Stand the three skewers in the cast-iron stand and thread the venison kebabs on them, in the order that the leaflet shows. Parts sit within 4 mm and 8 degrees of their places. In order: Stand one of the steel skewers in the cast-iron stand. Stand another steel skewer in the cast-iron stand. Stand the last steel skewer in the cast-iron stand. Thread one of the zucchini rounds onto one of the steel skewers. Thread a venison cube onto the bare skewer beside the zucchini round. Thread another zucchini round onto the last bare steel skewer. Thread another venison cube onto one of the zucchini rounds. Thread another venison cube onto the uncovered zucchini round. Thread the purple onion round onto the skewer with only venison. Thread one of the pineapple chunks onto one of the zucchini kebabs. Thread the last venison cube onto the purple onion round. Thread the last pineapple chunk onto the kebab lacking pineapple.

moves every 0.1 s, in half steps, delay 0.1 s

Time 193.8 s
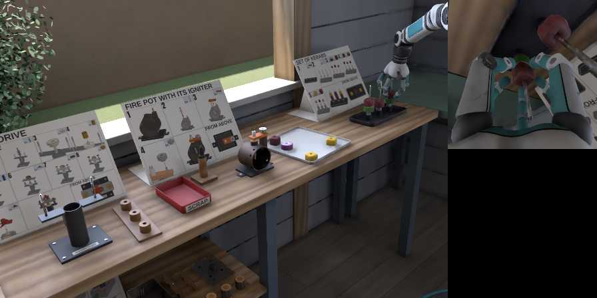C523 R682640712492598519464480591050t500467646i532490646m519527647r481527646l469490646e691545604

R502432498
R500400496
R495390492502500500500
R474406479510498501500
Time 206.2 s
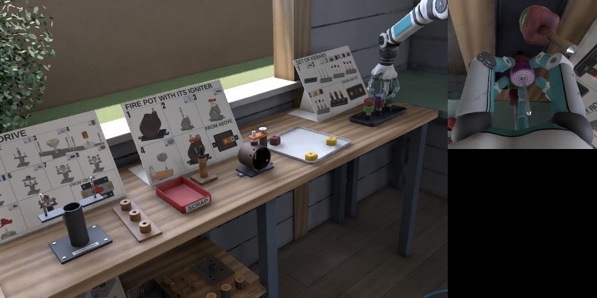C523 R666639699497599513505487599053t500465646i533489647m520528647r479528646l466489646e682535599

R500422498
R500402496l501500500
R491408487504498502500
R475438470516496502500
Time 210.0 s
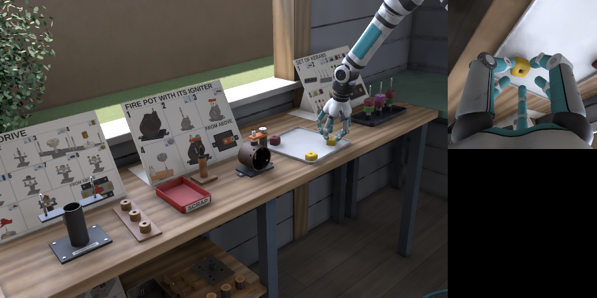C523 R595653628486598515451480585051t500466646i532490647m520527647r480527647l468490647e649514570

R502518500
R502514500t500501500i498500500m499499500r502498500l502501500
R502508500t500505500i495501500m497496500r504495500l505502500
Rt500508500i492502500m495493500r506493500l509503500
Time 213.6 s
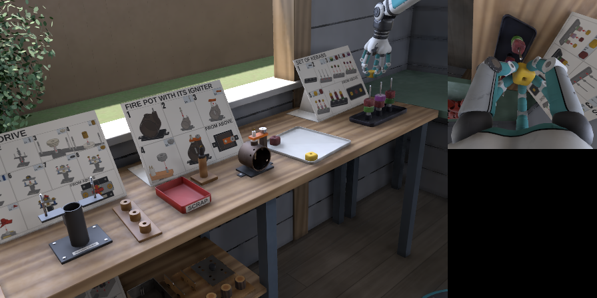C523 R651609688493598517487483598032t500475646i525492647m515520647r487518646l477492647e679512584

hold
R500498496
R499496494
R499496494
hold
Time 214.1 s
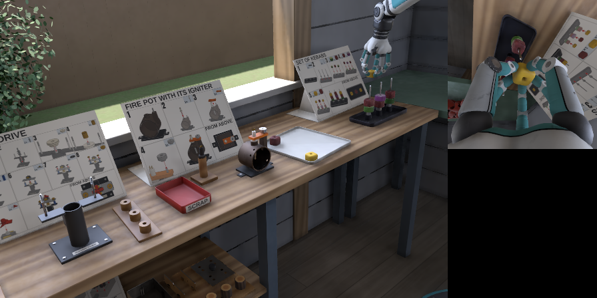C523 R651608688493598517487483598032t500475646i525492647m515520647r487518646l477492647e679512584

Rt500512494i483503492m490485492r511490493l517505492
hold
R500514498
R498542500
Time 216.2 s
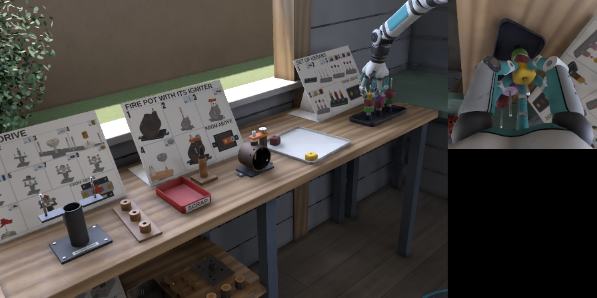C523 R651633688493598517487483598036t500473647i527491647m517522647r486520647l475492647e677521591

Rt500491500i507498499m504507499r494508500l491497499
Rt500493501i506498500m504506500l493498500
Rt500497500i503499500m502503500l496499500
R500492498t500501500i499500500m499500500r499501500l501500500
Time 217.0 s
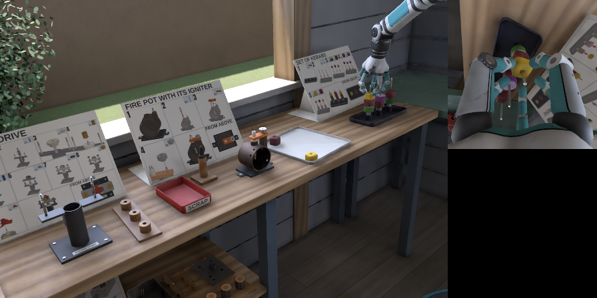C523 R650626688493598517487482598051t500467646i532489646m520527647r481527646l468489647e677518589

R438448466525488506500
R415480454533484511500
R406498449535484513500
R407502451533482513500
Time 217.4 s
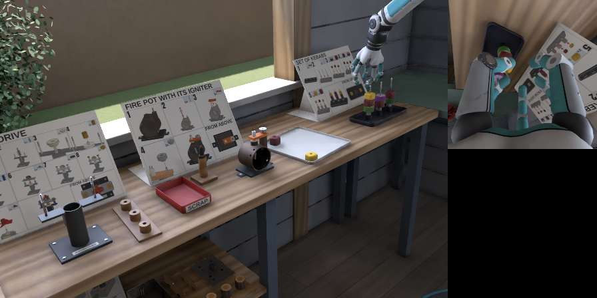C523 R637615682487593533481465592050t500467646i532489646m519527647r481527646l468489647e675506577

R407506451527482511500
R407508453519482508500
R405510453506482501500
R407514455496482496500
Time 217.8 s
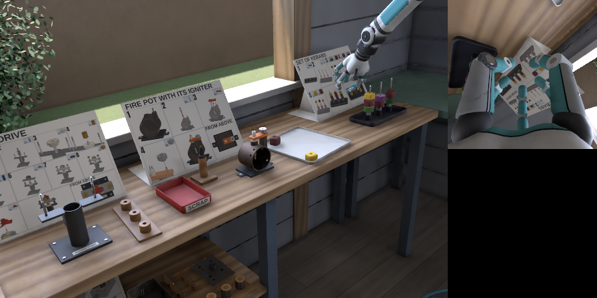C523 R616616672475583549473445579050t500467646i532489646m519527647r481527646l468489647e669502569

R407514455494482497500
R407514455496482498500
R407516455498482500500
R407518455500482502500
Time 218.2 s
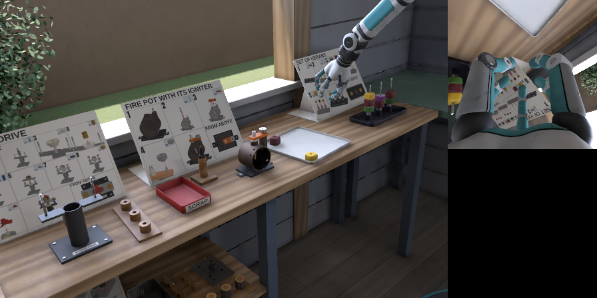C523 R594620662471585543461448576050t500467646i532489646m519527647r481527646l468489647e660505568

R409522455504482504500
R409526455507484505500
R409528457502484504500
R411530457498484500500
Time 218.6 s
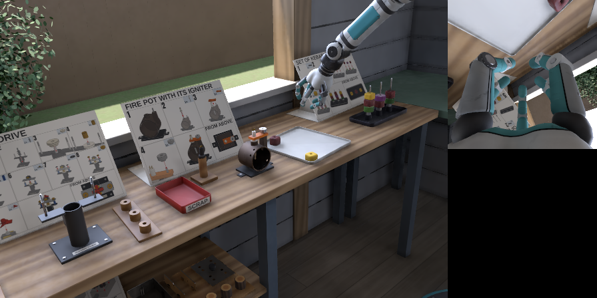C523 R573625652464584541452446569050t500467646i532489646m519527647r481527646l468489647e651510567

R412534461491484491500
R414542460482486482500
R420552464480488478500
R431558469480488478500
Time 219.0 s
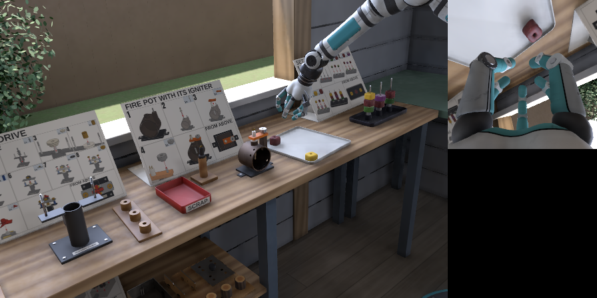C523 R553634643466589530441455567050t500467646i532489646m519527647r481527646l468489647e639522568

R449560477482492480500
R469556487486494483500
R487534493493496491500
R498510498
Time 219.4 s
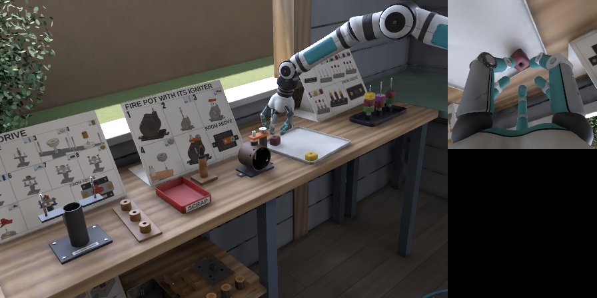C523 R541647637480597516431474567050t500467646i532489646m519527647r481527646l468489647e628544571

hold
hold
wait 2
R504498502
R506498503
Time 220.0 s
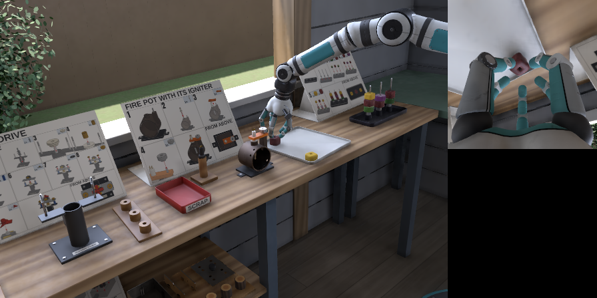C523 R541649637481597515430476567050t500467646i532489646m519527647r481527646l468489647e627546571

hold
hold
hold
R502506500
R504516500
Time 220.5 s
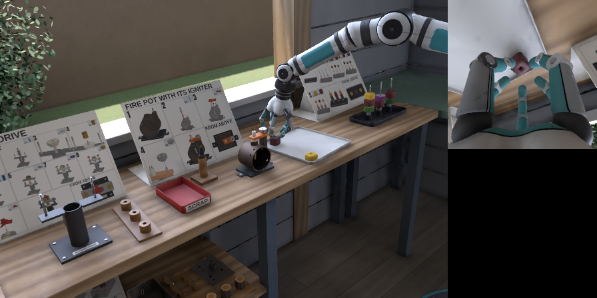C523 R541649638481597515430476567050t500467646i532489646m519527647r481527646l468489647e627546571

R504524500
R504528500
R504524498
R502516500t500501500i499501500m499498500r500499500l502501500
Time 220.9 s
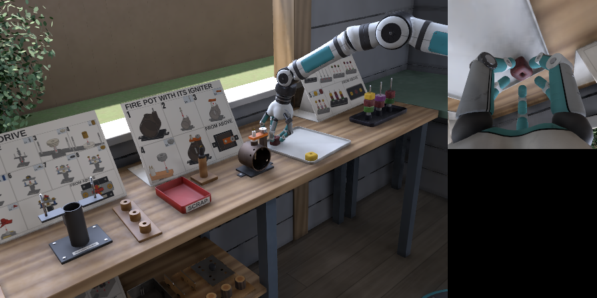C523 R541654638481597515430476567050t500467646i532489646m519527647r481527646l468489647e627550572

R502508500t500505500i496502500m497496500r502496500l505502500
Rt500508500i493503500m495493500r504493500l508503500
Rt500510500i490503500m494491500r506492500l510503500
Rt500511500i489503500m493491500r507491500l511503500
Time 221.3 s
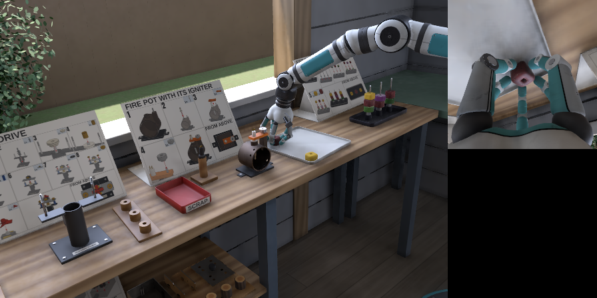C523 R541657638481597515430476567042t500471646i528491646m517524647r482524646l472491647e626551572

Rt500502499i498501499m498497498r502498498l503501498
Rt500505496i493502495m495493494r505493494l506502495
Rt500509494i488504492m492488491r509488491l512504492
Rt500510494r508489493
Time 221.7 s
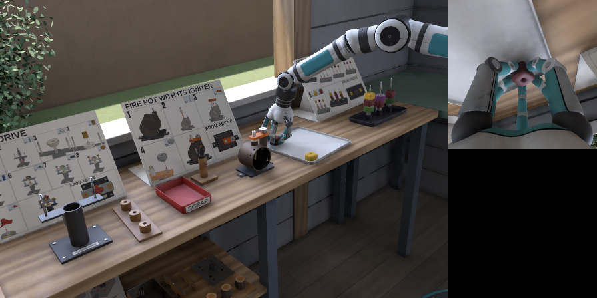C523 R541657638481597515430476567035t500474647i524492647m515520647r485521646l477493646e626551572

R504492500t500509495i489504494m493490494l511504494
R504468500r507491495
R508440503l510503495
R523414510
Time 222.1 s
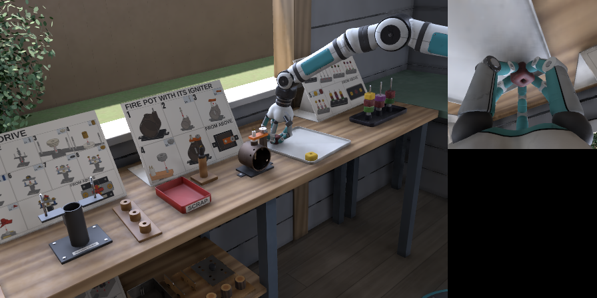C523 R541654638480597515430475567033t500475645i523492645m514519645r485520645l478493645e627549572

R542402520498500498500
R565408532
R582424540500502498500
R593436547500504498500
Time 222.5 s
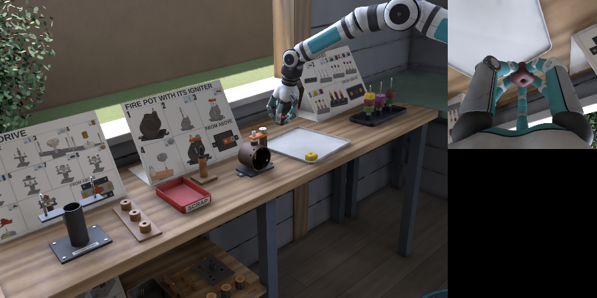C523 R550635642481597514430476567033t500475645i523492645m514519645r485520645l478493645e633534572

R599446548498504498500
R602454550498504498500
R602460550500504498500
R604464552500504498500
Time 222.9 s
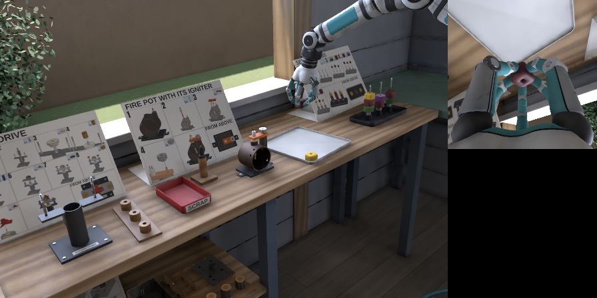C523 R571623652482597514432477569033t500475645i523492645m514519645r485520645l478493645e645521574

R606466552500506498500t500509496m494490495r506491495l510502495
R606470552498506498500
R606472550498506498500
R606476552500506498500
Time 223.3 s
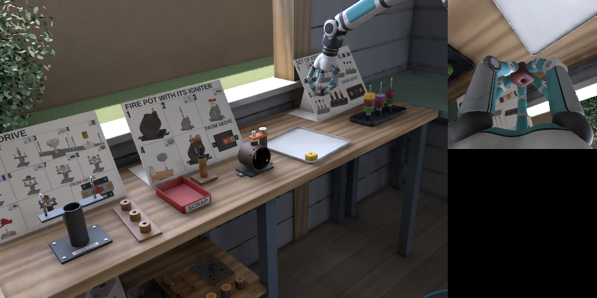C523 R594616664483598515434478572033t500475646i523492645m514519645r485519645l478493645e656515577

R606478552500506498500
R608480551500506500500
R606480552500506500500
R608482551500506498500
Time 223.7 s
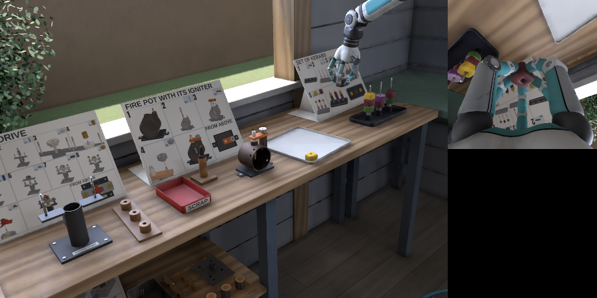C523 R617612676484598515437479575033t500475646i523492645m514519645r485519645l478493645e667512580

R608484551500506498500
R606486552500508500500
R606490552500508500500
R606494552500508500500
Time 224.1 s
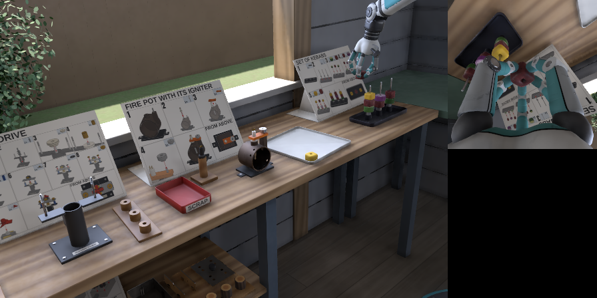C523 R641608688485598515441479578033t500475646i523492645m514519645r485519645l478493645e676514585

R601498548500508500500
R584504538500508498500
R561506528502506498500
R531502513
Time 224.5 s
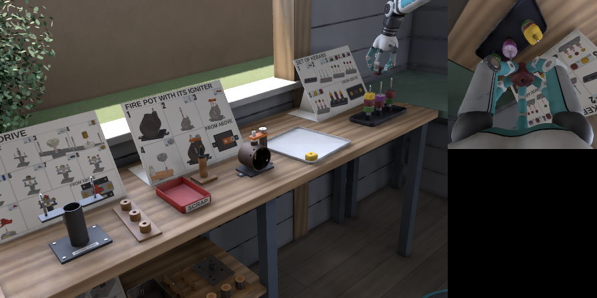C523 R663609698486598515446480581033t500475646i523492645m514519645r485519645l478493645e685520591

Rm495490495r505491496l510501496
hold
hold
hold
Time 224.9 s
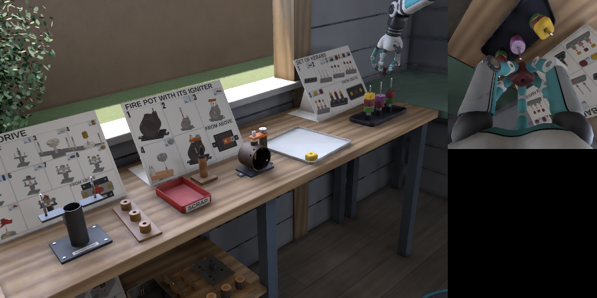C523 R667609700487598516446479582033t500475646i523492645m514519645r485519645l478492645e686521592

hold
R500496496
R497496494
hold
hold
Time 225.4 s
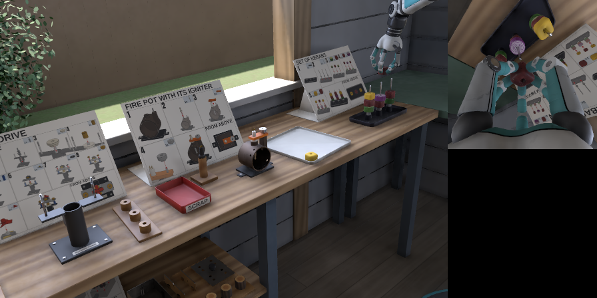C523 R666609700487598516446479582033t500475646i523492645m514519645r485519645l478492645e686521592

hold
R500514496t500510495m496490495l510502495
R498530496
R498528496
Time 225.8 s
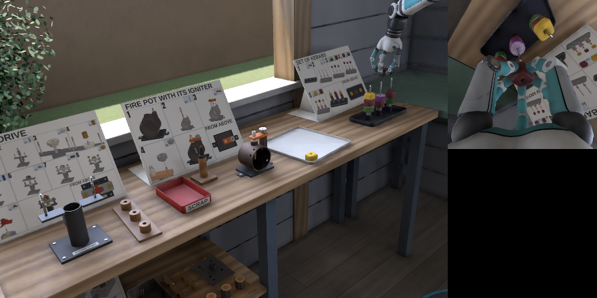C523 R666612700487598516446480582033t500475646i523492645m514519645r485519645l478492645e686521592

R498518496
R499514494
R502512496
R502512498
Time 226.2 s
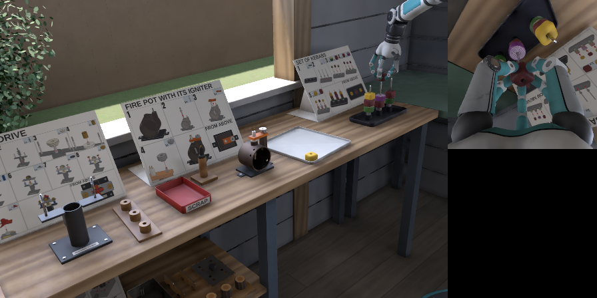C523 R666616700487598516446479582033t500475646i523492645m514519645r485519645l478492645e686523593

R500516498
R500526496
R500536496
R502542498
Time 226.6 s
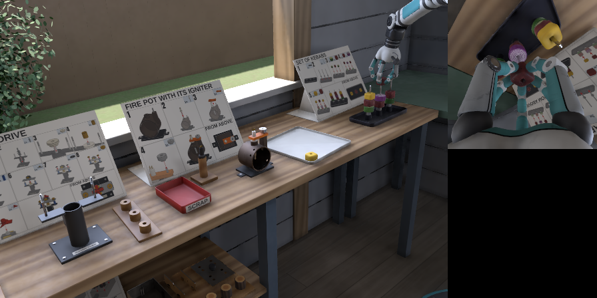C523 R666622700487598516446479582033t500475646i523492645m514519645r485519645l478492645e686524594

R502542498
R502532498
R500522496t500508496i492502496m497492497r505494497l507502497
R500512496t500503499i497501499m499497499r502498499l503501499
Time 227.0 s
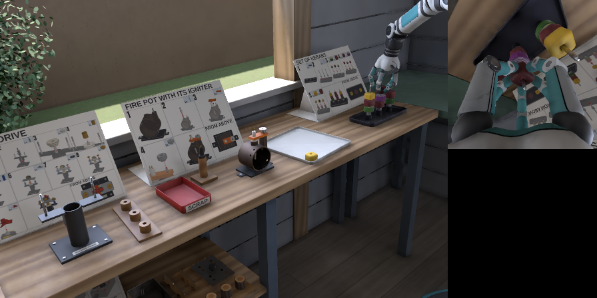C523 R666631700487598516446480582033t500475646i523492645m514519645r485519645l478492645e685528597

R500508496t500499500i501500500m500501500r499500500l500499500
Rr499500500l499499500
Rt500499500m500501500r499500500
Ri501500500m501500500r500501500l499500500
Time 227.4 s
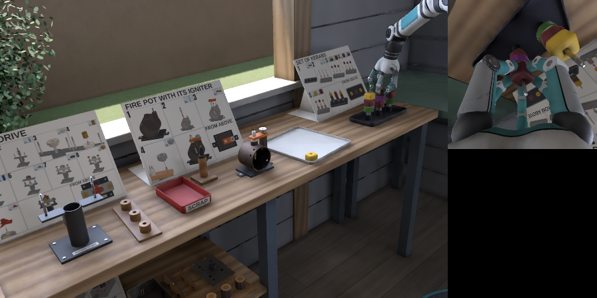C523 R666633700487598516446479582036t500473646i525491646m514521646r484520646l476492646e685529597

Rt500498500i503499500m502502500r498502500l497499500
Rt500495500i506498500m504505500r497505500l493498500
Rt500494500m504505500r497505500
Rt500496500i504499501m503504501r498504501l495499501
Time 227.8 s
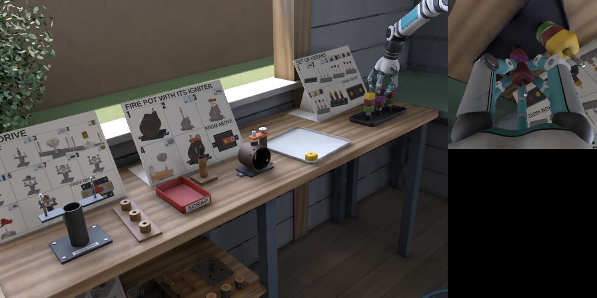C523 R666632700487598516446479582044t500469646i529490646m517523646r482524646l472490646e685529597

R502480498
R502450498m501502501
R491426487504500502500l499500500
R473418467510500503500
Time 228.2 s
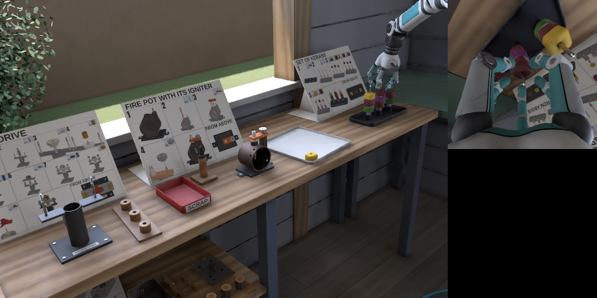C523 R666626700487598517447479582050t500467646i531489646m519527647r480527647l469490647e686527596

R454432446519500504500
R441466430524500504500
R434492420527500505500
R425502413529498509500
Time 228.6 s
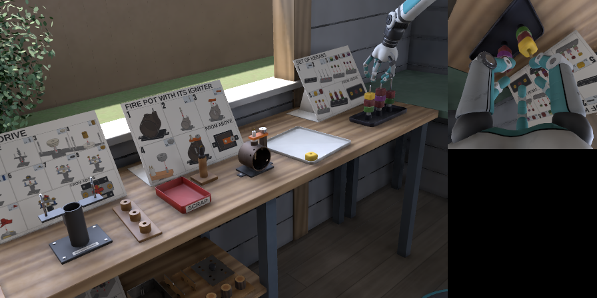C523 R655615688484594531447465577051t500467646i532489646m519527647r480527647l468490646e683509582

R420504408529498511500
R418506404517498508500
R418510406502498504500
R416512408490498499500
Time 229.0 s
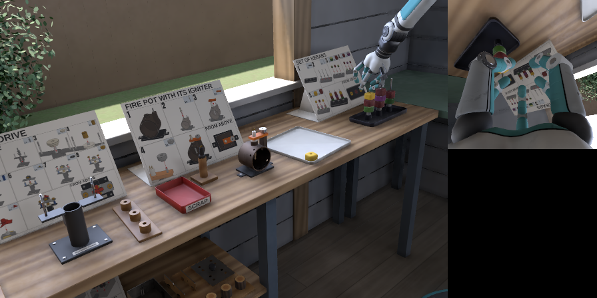C523 R637616668478586546449450570051t500467646i532489646m519527647r480527647l468490646e678497567

R416514408483496496500
R417514410482496498500
R418516408484496500500
R418518408486494503500
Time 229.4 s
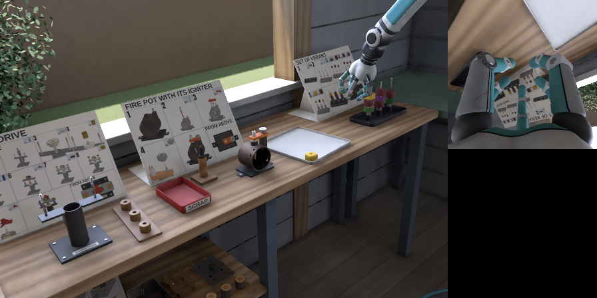C523 R618620648479591536447458574051t500467646i532489646m519527647r480527647l468490646e671495560

R419520410489492507500
R421524412491492511500
R421528412491492515500
R421532412489490515500
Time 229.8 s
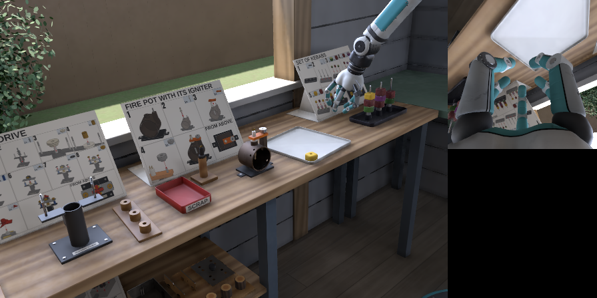C523 R599625628472592528445461574051t500467646i532489646m519527647r480527647l468490646e664495556

R423536413487490513500
R423540417480490504500
R426546421471490495500
R431554431466490485500
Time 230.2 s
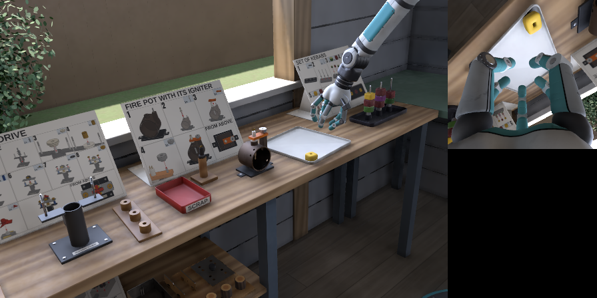C523 R581634608466593514442467574051t500467646i532489646m519527647r480527647l468490646e656499554

R440564440466492477500
R458564458470494477500
R476556476476496482500
R491532489487498491500
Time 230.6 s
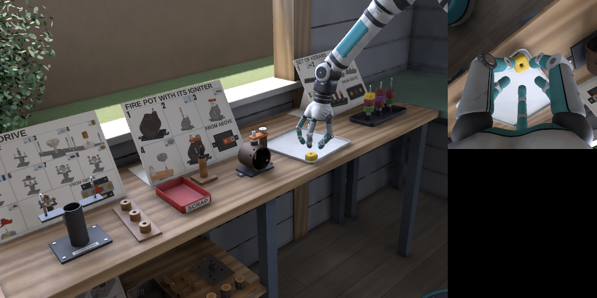C523 R570648596482598490435495576051t500467646i532489646m519527647r480527647l468490646e641512559

hold
hold
hold
hold
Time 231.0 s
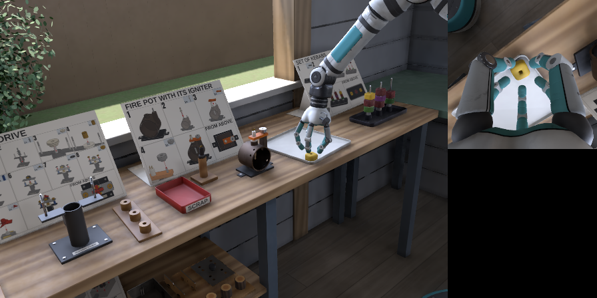C523 R569650595484598487435499576051t500467646i532489646m519527647r480527647l468490646e637517561

hold
R502498504
R502500504
hold
R502498502
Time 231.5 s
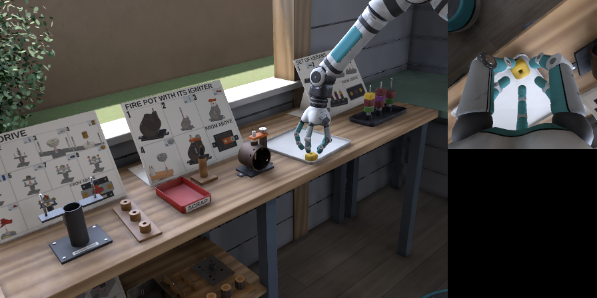C523 R569651595484598487435499576051t500467646i532489646m519527647r480527647l468490646e637517561

hold
hold
R502508500
R502518498
R502522498
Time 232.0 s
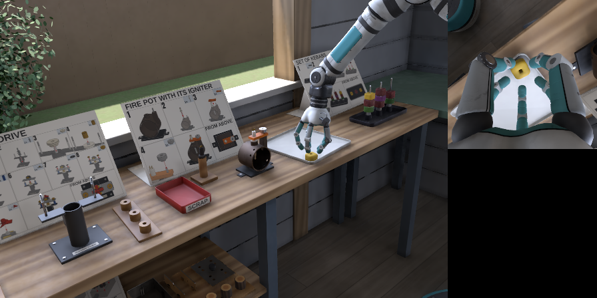C523 R569651596484598487435499576051t500467646i532489646m519527647r480527647l468490646e637518561

R502522500
R502518502
R502512500t500501500i499501500m499498500r501499500l501500500
R504506500t500504500i495502500m497495500r503496500l505502500
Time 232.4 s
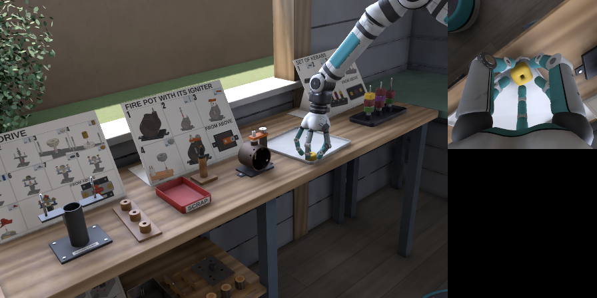C523 R569657595484598487435499576051t500467646i532489646m519527647r480527647l468490646e635521563

R504502500t500508500i492503500m495492500r505493500l508503500
Rt500510501i490503500m493491500r507491500l510503500
Rt500511500i489503500m496495499r507491500l511503500
Rt500499500i498501500m499499499r504496500l500500499
